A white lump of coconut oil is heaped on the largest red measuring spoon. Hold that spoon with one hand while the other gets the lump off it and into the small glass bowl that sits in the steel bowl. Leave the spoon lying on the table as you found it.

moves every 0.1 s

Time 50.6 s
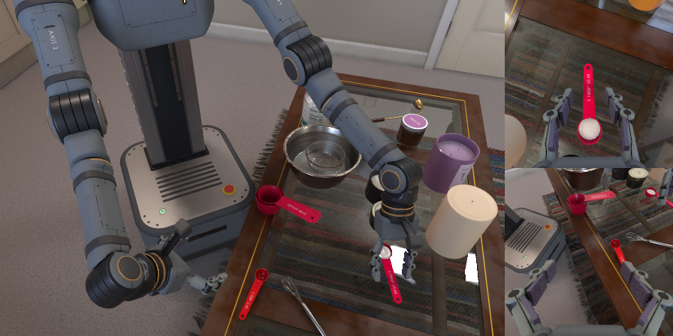C547 R475672350547569556573506432105e420614390 L577693356505590457400501491055e533616442

hold
L503501497
L503497498
L502490499
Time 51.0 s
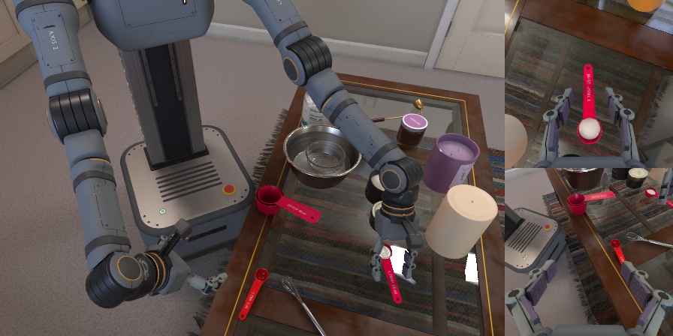C547 R475672350547569556573506432105e420614390 L577692356505590457400501491055e533616443

L502482499
L501471499500501501500
L502460500
L501452501500500501540
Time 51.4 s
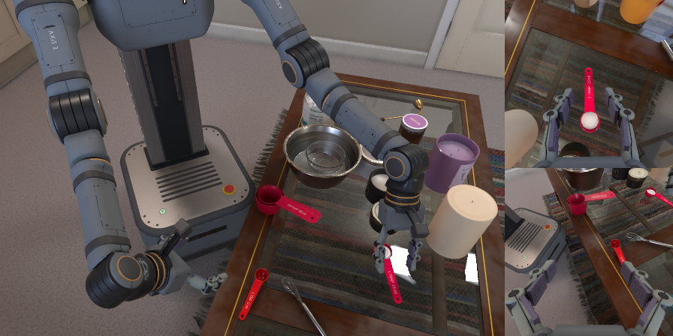C547 R475672350547569556573506432105e420614390 L577682356505590457400501492055e532621447

L501447501500500501540
L501448501500500500540
L501454502501500500540
L501464501501500501533
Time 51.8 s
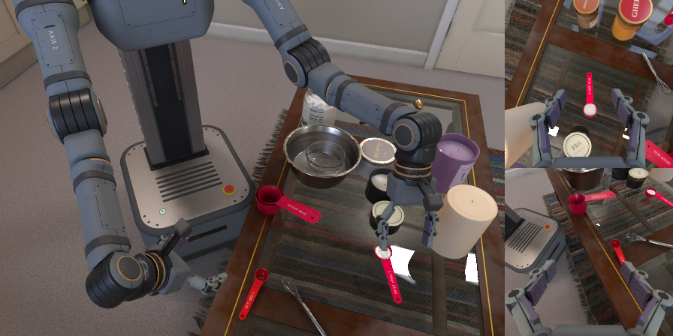C547 R475672350547568556573506432105e420614390 L577663357505590457400501491085e534622450

L501475500
L501486500
hold
L502500499
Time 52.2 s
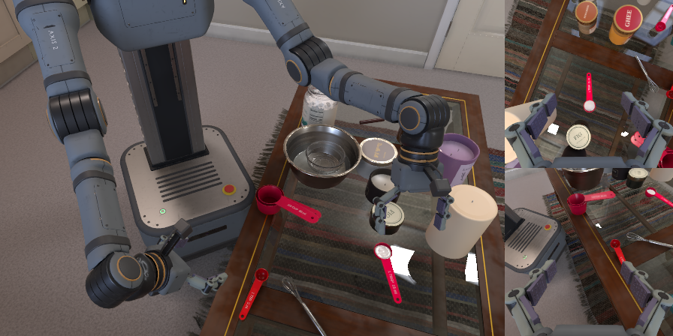C547 R475672350547569556573506432105e420614390 L577656357504590457400501491106e535621449

hold
hold
L501502499
hold
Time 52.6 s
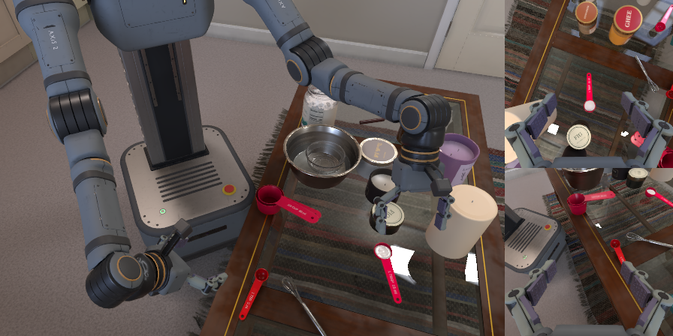C547 R475672350547569556573506432105e420614390 L577656357504590457400500492106e535620449

hold
hold
hold
hold
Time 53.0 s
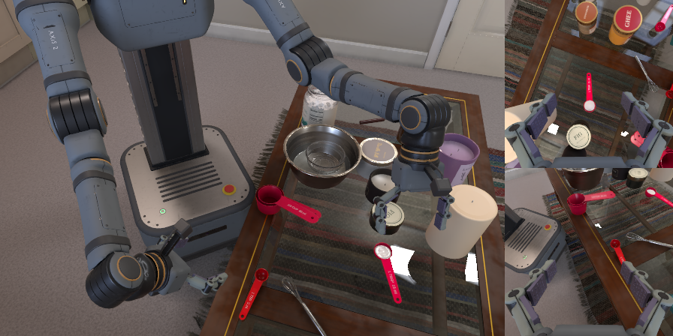C547 R475672350547569556573506432105e420614390 L577656357504590457400500492106e535620449

hold
hold
hold
hold
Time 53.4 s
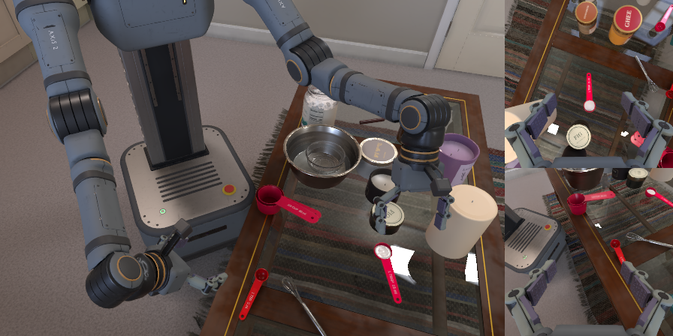C547 R475672350547569556573506432105e420614390 L577656357504590457400500492106e535620449

hold
hold
hold
hold
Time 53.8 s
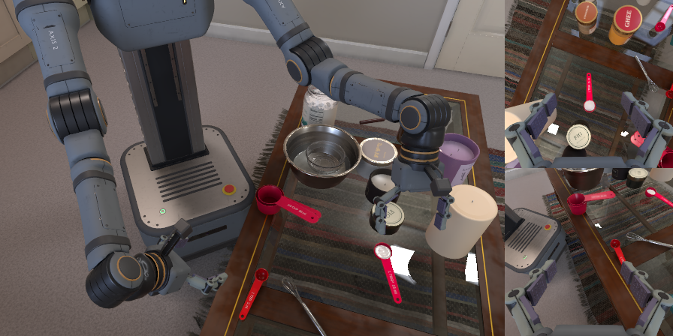C547 R475672350547569556573506432105e420614390 L577656357504590457400500492106e535620449

done
